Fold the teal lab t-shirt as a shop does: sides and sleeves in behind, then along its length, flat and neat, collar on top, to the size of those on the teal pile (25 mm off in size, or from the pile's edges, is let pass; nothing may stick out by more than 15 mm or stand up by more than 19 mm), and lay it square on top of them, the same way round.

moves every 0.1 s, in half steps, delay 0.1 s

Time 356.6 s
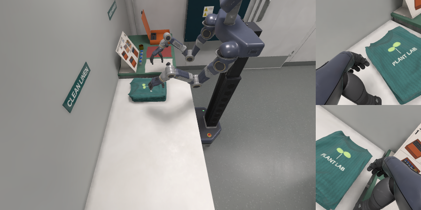C551 R492700544505598480401502484080t515500624i521594626m504594625r487594621l472594607e573700564 L491700461506598521598498483080t515501625i521406626m504406625r488405622l473408608e569696467

R502498499498500501500
hold
Lt505498501i501497499
Lt532479500i502483495m500491500r500496500l499496498
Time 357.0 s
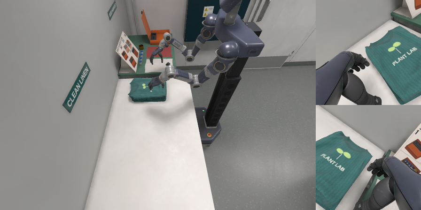C551 R491700544505598479401502484080t515500624i521594626m504594625r487594621l472594607e573700564 L491700461506598521598498483080t515501625i521406626m504406625r488405622l473408608e569696467

Lt554452487i503469487m500473497r499484498l498494498
Lt552428468i504461479m500458490r497465488l492481489
Lt520420453i504467476m501457482r496459480l489474483
Lt489437459i503481484m501468480r496468480l490477482
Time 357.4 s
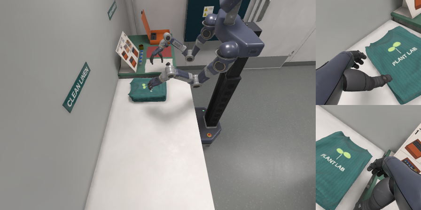C551 R491700544505598479401502484080t515500624i521594626m504594625r487594621l472594607e573700564 L491700461506598521598498483066t568460615i524377614m504380623r486389619l471402606e569696467

Li502491491
Lt487486491m500492492r499493493
Lt494495497l498496496
Rt505502501i500503499m500501500 Lt497498499
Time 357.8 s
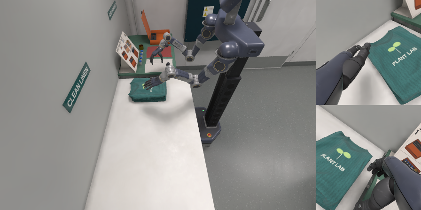C551 R491700544505598479401502484080t515500624i521594626m504594625r487594621l472594607e573700564 L491700461506598521598498483030t559398574i527357597m505348604r483357599l462382591e569696467

Rt530518500i501513496m500511500r500504500 Lt497499501l499497496
Rt553546488i503534485m500530496r499515498l498506497 Lt499500501l500500499
Rt553570469i505541477m500542489r497536488l493516491
Rt521581454i505534477m501545479r496542480l490522485 Lt501500500l499497496
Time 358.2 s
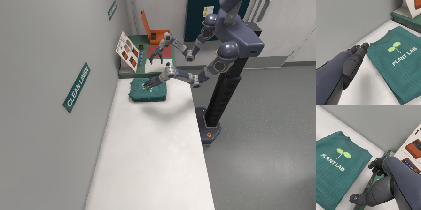C551 R491700544505598479401502484077t544515625i522608621m504606625r487599621l472595607e573700564 L491700461506598521598498483029t556396574i527356597m505347602r483355597l461381590e569696467

Rt491565458r497528484l491520484 Lt501501500l499495494
Rt480538475i501507492m501515488
Rt487515491i500503497m500506494r499507493 Lt499500500
Rt493505498r499506494l498504495
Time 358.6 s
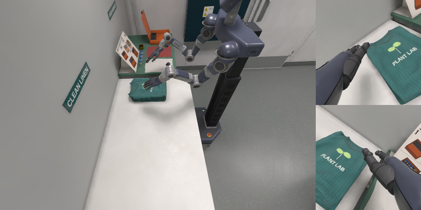C551 R491700544505598479401502484032t563599576i527642599m505650605r483639604l462619590e573700564 L491700461506598521598498483031t558397574i527356597m505347602r483355597l461380588e569696467

R508504497501498502500 L507504500501502502500
R512512493501496504500i500500499 L513514500501504504500t498499500
R518520491500494507500i500501498 L518520501500506507500t501500500
R522524489502494509500i500500499 L521522501500506510500t501500500
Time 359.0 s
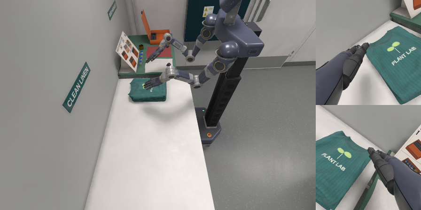C551 R492701544504598479402500482030t556604574i527644597m504653602r482645598l460623585e575701563 L492701462505598521598499481030t556396574i527356597m505347602r483355597l460379588e572698466

R523526487502492509500 L522526503500508510500t501500500
R523528487500492510500i500499501 L524530505500508510500t499500500
R523530487500492510500 L525530506500508510500t501500500
R523532485501492512500 L525532506498508511500t499500500
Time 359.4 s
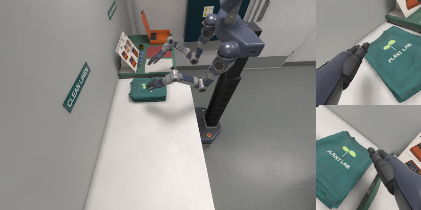C551 R497707542498598480403493477030t556604574i527644596m504653602r482645598l460623585e584705557 L496707463499598520597507476030t556396574i527356597m504347602r483355597l460379588e582703459

R525534483501490512500 L525534506500508513500
R525534483501490512500 L526534508500510513500
R524534482501490512500 L526534511500510513500
R523536480500490513500 L524536512501510512500
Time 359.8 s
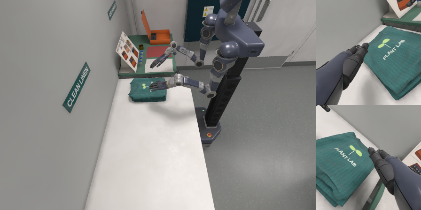C551 R501715538491598480406485470029t556604574i527643596m504653602r482645598l460623585e596707549 L501715464491598520594515469030t555396574i527356597m504347602r483355597l460379588e596707446

R523536480501490514500 L524538512500510513500l500501500
R523538480502490513500 L524538512500510513500e543486415
R523538480501490512500 L524536515500510513500e535482421
R521536479500490513500 L522536516500510513500l499496495
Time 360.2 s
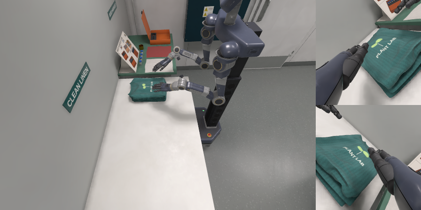C551 R506723534483597480410476463029t556604574i527643596m504653602r482645598l460623585e607707539 L506723467483596520589523462030t555396574i527356597m504347602r483355597l461381590e607706428

R521536479500490513500 L521536517500510513500
R520536477501490512500 L522536519500510513500
R519536478501492512500e527488467 L522536519500510513500
R519534478501492512500 L520534520500510510500
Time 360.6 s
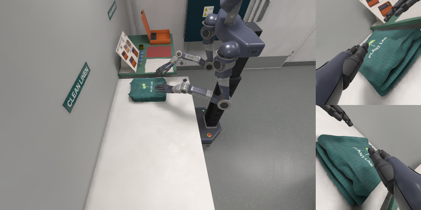C551 R510731529475595479416468456029t556604574i527643596m504653602r482645598l460623585e615705532 L510731471476595522583532455030t555396574i527356597m504347602r483355597l461380588e613702415

R517532477501490512500 L517532519500510510500
R516530478500490510500 L517530519498508511500
R514528479500494507500 L515528519500506510500
R514526479500496507500 L515526519500504507500
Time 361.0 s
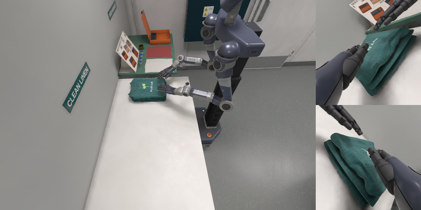C551 R513739523468592478423461450029t556604574i527643596m504653602r482645598l460623585e621702526 L514739476469592523577539449030t555396574i527356597m504347602r483355597l460379588e615699409

R513524480 L513524518
R509522483 L511522517
R508524487 L508522514500502500500
R505528494500498500500 L505528506
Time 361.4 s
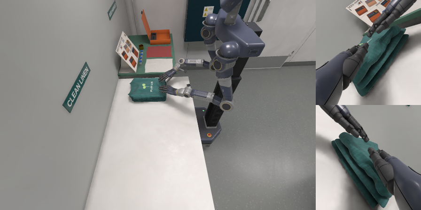C551 R515745519467591477425460448029t556604574i527643596m504653602r482645598l460623585e623701524 L516745479467591524575541448030t555396574i527356597m504347602r483355597l460379588e615699410

R502530499 L503530500
R501528502 L502528499
R501524502 L500524500
R501520502 L501520502
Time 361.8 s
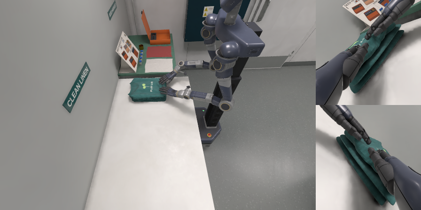C551 R515751519467592477425460448029t556604574i527643596m504653602r482645598l460623585e622701525 L516750480467591524575540447030t555396574i527356597m504347602r483355597l460379588e614699410

R503516500 L503516500
R503512500 L503512500
R503510500 L503510500
R501506502 L501508502
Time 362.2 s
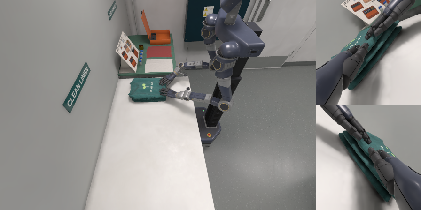C551 R515755519467591477425460448029t556604574i527643596m504653602r482645597l460623585e622702526 L516755480467591524575540447030t555396574i527356597m504347602r483355597l460379588e613700409

R500504500 L501504502
Ll500501500
Ll500500499
hold
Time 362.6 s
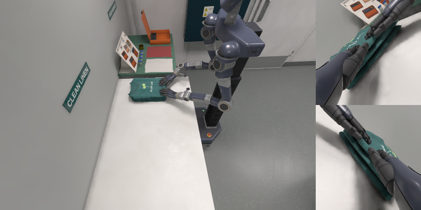C551 R515756519467591477425459448030t556604574i527643596m504653602r482645597l460623585e621702526 L516755480467591524575541447030t555396574i527356597m504346602r483355597l460379588e613700410

Ll499496493
Ll499495492
Ll499495492
Ll500498495
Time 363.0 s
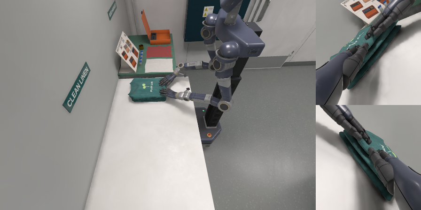C551 R515756518467591477425459448030t556604574i527643596m504653602r482645597l460623585e621702526 L516755480467591524575541447030t555396574i527356597m504346602r483355597l460378586e613700410

Ll500500499
R501500502 L501502502
hold
R501502502 L500500500l500500501
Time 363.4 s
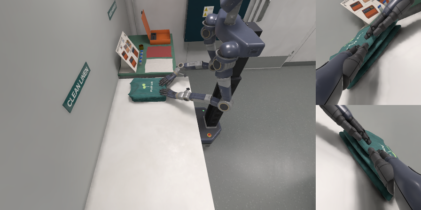C551 R515756519467591477425459448030t556604574i527643596m504654602r482645597l460623585e621702526 L516756480467591524575541447030t555396574i527356597m504346601r483355597l460377584e613700410

hold
R501500502
Lm500501501
Rr500499501 L501500502
hold
R501504502 L501502502
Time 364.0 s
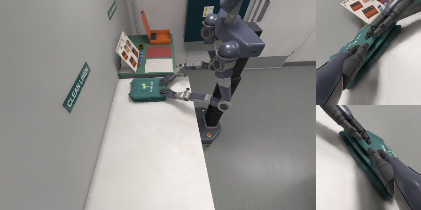C551 R515756519467591477425459448030t556604574i527643596m504654602r483645597l460623585e621702526 L516756480467591524574541447030t555396574i527356597m504347602r483355597l460377585e612700410

R501506502 L501506502
R500506500 L500506500
R502504499 L502504499
L503504500
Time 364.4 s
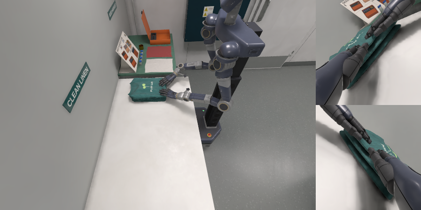C551 R515757519466591477425459448030t556604574i527644596m504654601r483645597l460623585e621702526 L516756480467591524574541447030t555396574i527356597m505346601r483355597l460377585e612700410

Ri500500501 Ll500501500
R501502502m500499501r499499502
Rl500499501 Li499501500m499501502
Lr499501501
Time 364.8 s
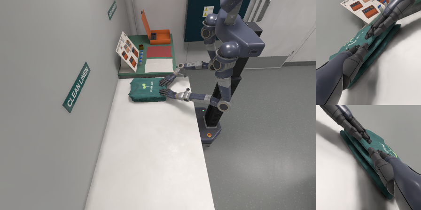C551 R515757519466591477425459448030t556604574i527644596m504654602r482646597l460623585e621702526 L516757480467591524574541447030t555396574i527356596m504346601r483355597l460377585e612700410

Ri500499501r500499501 Lm500502503l500500501
Rr500498501 Li500501501r500501502
Lm500502502
Rl501500500 Lm500501501r500502502
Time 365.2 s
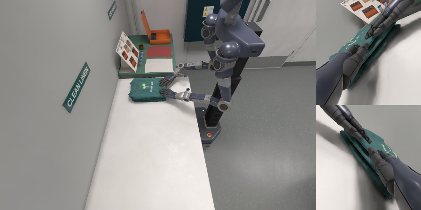C551 R515757519466591477425459448030t556604574i527644597m504653602r482645597l460623585e621702526 L516757480466591524574541447030t555396574i526357596m504346602r482354597l460377585e612700409

Lm500502501r500501500
Ri500499500 Lm500502502
Lr500501501
Rr500499502
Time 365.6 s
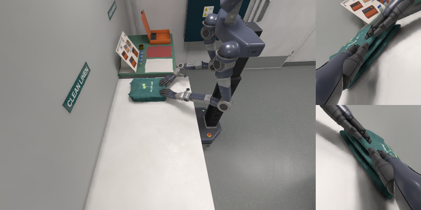C551 R515757519466591477425459448029t556604574i527643597m505653602r482645597l461623585e621702526 L516757480466591524574541447030t555396574i527357596m504346601r482355596l460377585e612700410

Ri500499501l500500501 Lm500503503l501501501
Lr500502502
Li500500502
hold
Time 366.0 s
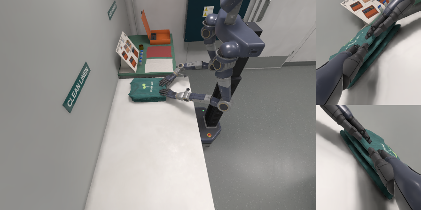C551 R515757519466591477425459448029t556604574i527643596m505653602r482645597l461623585e621702526 L516757480466591524574541447029t555396574i527357596m504347602r482355597l461378586e612700410

Rm499500501l499499500
R502498499 L502498499
R502490499 L502492499m501502503
R502480499l500499500 L502482499
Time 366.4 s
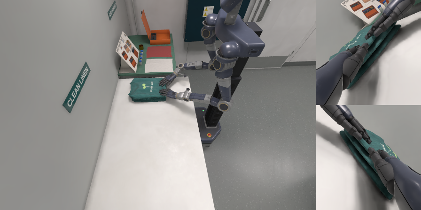C551 R515756519466591477425459448030t556604574i527643597m504654602r482645598l460621587e621702526 L516756480467591524574541447029t555396574i527357597m504347602r482356598l461378586e612700409

R501472502i501500500l500499499e503496490 L503472500r500500501l499500500
R501464502i500501500r500500499l500503496 L501462502i500500499m500500499r500499500
R500458500m501500499r500501499 L498460501m499498498r500499499
R489466496 L484466499500496500500
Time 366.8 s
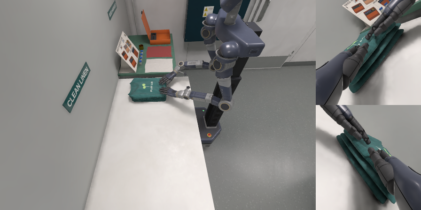C551 R515750519467592477425460448030t556604574i527644597m504653603r482644599l461620589e622701525 L516750480467591524575541447028t555396574i527357598m505349604r482355598l460378586e614700410

R475476494500502500500 L466476498500490500500i500499499r500499499
R465480497i500500499m500499500 L454480500500488500500r500499499
R462480496500502500500m500499500 L449480499500486500500m500500499
R460482493500504500500i500500499m500499500 L444480500500486500500
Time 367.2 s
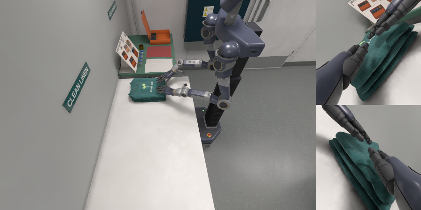C551 R509744518467592478424460448027t556604574i527643597m505649607r482645598l461621588e619703528 L507744479466591522578540453030t555396574i527356596m504346602r482355597l460378586e613702416

R457482493m500505494 L443482498498486501500m500500499
R457482493498502501500 L442484496498484501500
R454484492498502501500 L439484499501484502500
R453488491500504503500l500499501 L437490500500484500500
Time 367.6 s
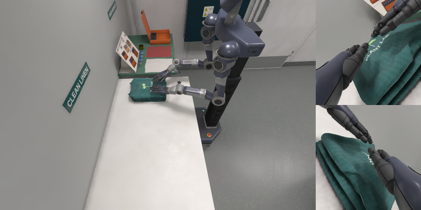C551 R499741516467592478423460450028t556604574i527643596m505650607r482645598l461621588e612706535 L494741479464592517583540462030t555396574i527356597m504347602r482355597l460378586e607706429

R451494492501504502500l499502497 L435492497498482501500
R453496491 L435496497498482501500
R451496492500502500500 L436498498501484502500
R453498491498504501500m500499500l500503496 L438498497501484502500
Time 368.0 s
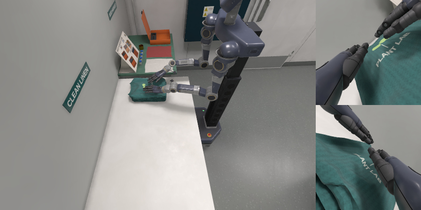C551 R486740514466592479422460452028t556604574i527643596m505650606r482645598l460620588e599707547 L477740478462592512588540474030t555396574i527356597m504347601r482355597l460378586e595707445

R453500491m500503496 L436500496498484501500
R454502492501502502500 L438502497498484501500e449484562
R454504492501504502500 L440504498500486500500
R458506491 L444506500500486500500
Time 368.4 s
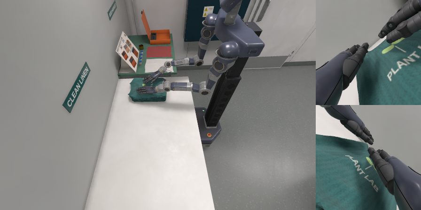C551 R477740513465592480421460453028t556604574i527643596m505650607r482645598l461621588e591706552 L465740478461592508590540484030t555396574i527356597m504347601r482355597l460378586e586705455

R461506492 L446506496500488503500
R464506492e453486521 L453506498500492503500
R467508493 L458508497
R480518497 L473518498500500500500
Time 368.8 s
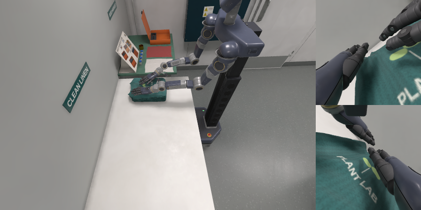C551 R467743511465592480421460454028t556604574i527643596m505650606r482645598l461621588e579703557 L452743477460592505591540490030t555396574i527356597m504347601r482355597l460378586e573698464

R496530498 L493530498
R502534499 L503532500
R503530500 L504530499
R502526499 L502528499
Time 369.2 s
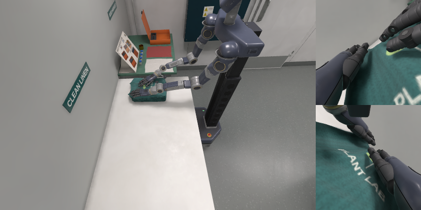C551 R466749511465591480421460454028t556604574i527643596m505650606r482645598l461621588e577703557 L450749477460592505591540490030t555396574i527356597m504347601r482355597l460378586e571698464

R502524499 L502524499
R502520499 L502518499
R503516500500502500500 L504516499
R504512499m500504495 L503514500
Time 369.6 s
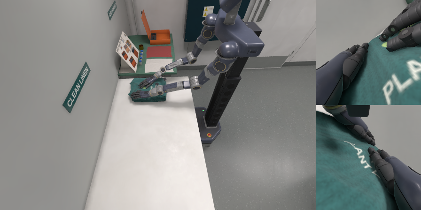C551 R466754511465591480421459454028t556604574i527643596m505650606r482645598l461621588e576702558 L450754477460592505591540490030t555396574i527356597m504347601r482355597l460378586e569697463

R504510499i500500501m500500499l499502497 L503512500
R502510499m500501498l500499500 L502508499
R502508499t499500501m500501497l499502496 L502506499r500501500
Rm499504492l499503495 L502502499m500500501
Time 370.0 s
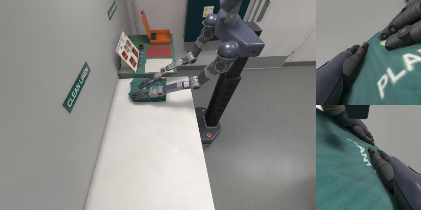C551 R466756511464591480421459455028t556604574i527644597m505651605r482645598l461620589e575702558 L450756477460591505591540490030t555396574i527356596m504347601r482354597l460378586e568697463

R503506500m499501496l498504494 L502502499r500501501
Rt501499500m499503493l499503494
Rl499501497
Rt500499500m500500499l499501496 Lr501501501
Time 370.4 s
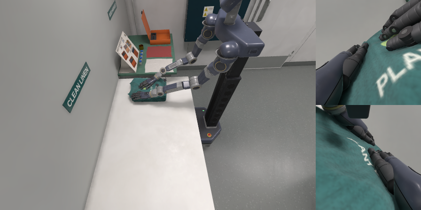C551 R466756511464591480421459455030t555604574i527644597m504654599r482645597l460623585e575702558 L450757477460591505591541490030t555396574i527356596m504346602r482355597l460378586e568697463

Ri500499500m501498504l499501495 Lm501501501
Rr500499500l499502493
Rt499501500m500498504l499502495
Rl500500502 Lm500501500
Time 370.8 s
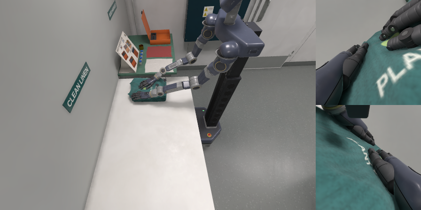C551 R466757511464591480421459455030t555603574i527644596m504654601r482645597l459625579e575702558 L450757477460591505591541490030t555396574i527356596m505347602r483355597l460378586e568697463

Ri500499501m500500502l501498506
Rt500500501
hold
Rm501500500r500499501
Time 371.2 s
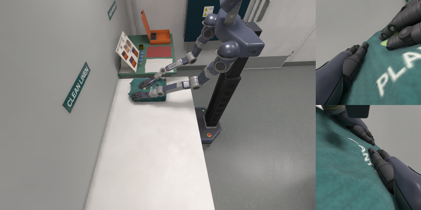C551 R466756511464591480421459455030t556604575i527643596m504654602r482645597l460623585e575702558 L450757477460591505591540490029t555396574i527356596m505347602r483355597l460378586e568697463

Rt501500500i500499501m500501498 Lm499500500
hold
R502500499t502500500m500501498r500500501 L502498499r499500500
R502494499t500500499i500500501l501499501 L502492499t499500501
R503486500t499500500 L502484499
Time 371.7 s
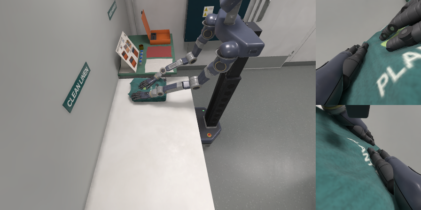C551 R466756511464591480421459455030t557604574i527643597m504653603r482645597l460623585e575702558 L450756477460592505591540490029t555396574i527356596m504347602r482355597l460378586e568697463

R503476500m500502497 L502474499t498500501m500499500
R502466499t499500500m500502497 L502466499t500499500
R502458499m500501498l499501500 L503458500t501500499r501500500
R504454502499500498500m500502497 L505454496
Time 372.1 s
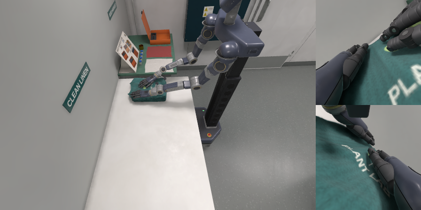C551 R466751511465591480420460455029t555604574i527643597m504652604r482645598l461622586e577703557 L450751477460592505591540490030t555396575i527356596m504346601r482355597l460378586e570698463

R506458508499502496500i500500499 L508456494502502496500t501500500
R507460515498506491500m500503497 L514460492503502490500t499499500
R508458517499506488500 L519458488504502489500
R510454520499506488500m500503496 L521454491504502489500t501500500
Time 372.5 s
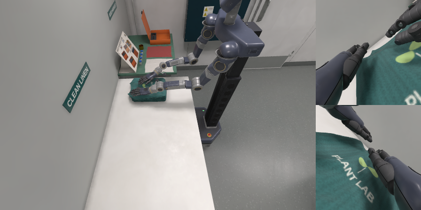C551 R467742513469593480417463458029t555604574i527643597m504652604r482645598l460623585e578703557 L453741476464593506593536490030t556396574i527356596m504346602r483355597l460378586e572699462

R513452523499508488500m500502497 L523452487503502488500t498500500e502500503
R515452523500508487500m500501499 L526450488503504488500t499500500e499498506
R517452525499508486500m500499500 L528448487504504489500t497499500
R518450527499510486500 L531450484505504486500t494498500
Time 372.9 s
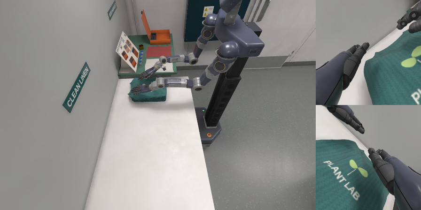C551 R470730519478596481411472464030t555604574i527643596m504654601r482645598l460623585e579703557 L459729473473596510595528488030t555396574i527356596m504346602r483355597l460378586e574700462

R519450528499510486500m500499501 L533452485503504485500t498499500
R520452530498508487500 L533452485505502486500t502501500
R520454530499508486500 L535454483505502486500
R523454530499508486500e483490521 L537456482505504486500
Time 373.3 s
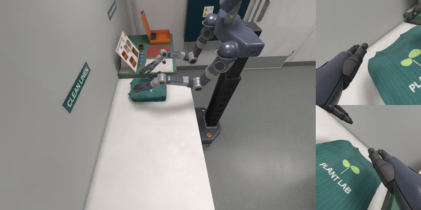C551 R474721525485597481407480470030t555604574i527643596m504654602r482645598l460623585e578703558 L465720470483598514597519487029t554395574i527356596m504346602r483355597l460378586e573699462

R524456532498508484500 L538456484505504486500
R527458532498508484500 L541458484505502484500
R527460532499510486500 L541460484505502484500
R530462533499508486500 L542464483505504486500
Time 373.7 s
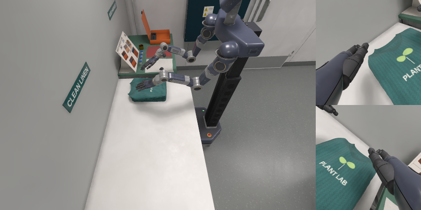C551 R481711533496598481403492478030t555604574i527643596m504653602r482645598l460623585e574701562 L475710467495598518599508485030t555396574i527356596m504346602r483355597l460378586e571698462

R531464531499508486500 L542466483503504488500
R530468530499508488500 L543468485503502488500
R529470528498506491500 L542472486504502489500
R529472528500504493500 L539474485502502493500e495494506
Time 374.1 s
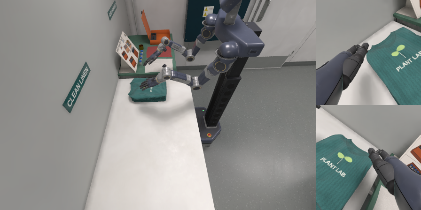C551 R487704540503598479401500483030t555604574i527643596m504653602r482645598l460623585e573699565 L485703464504598521599500483030t555396574i527356596m504346602r483355597l460378586e569698462

R527476525 L538478487
R522482519 L531484491
R512490509 L516492495
hold
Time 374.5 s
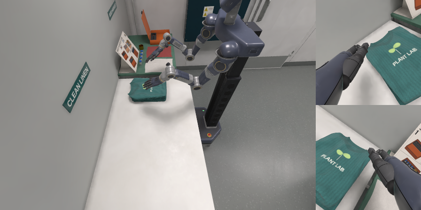C551 R492700544505598479401501484030t555604574i527643596m504653602r482645598l460623585e574699566 L491700462505598521598499483030t555396574i527356596m504346602r483355597l460378586e570698463

hold
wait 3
R503498498 L503498498
R503498498
hold
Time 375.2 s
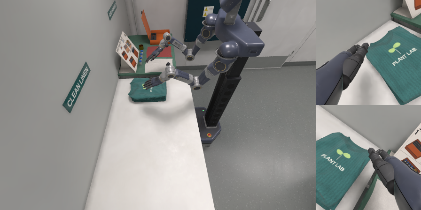C551 R491700544505598479401502484030t555604574i527643596m504653602r482645598l460623585e574699566 L491700461505598521598498483030t555396574i527356596m504346602r483355597l460378586e570698463

hold
R516492498 L514492499
R528486497 L528486501
R538482497 L538482501
R545480496 L546480500
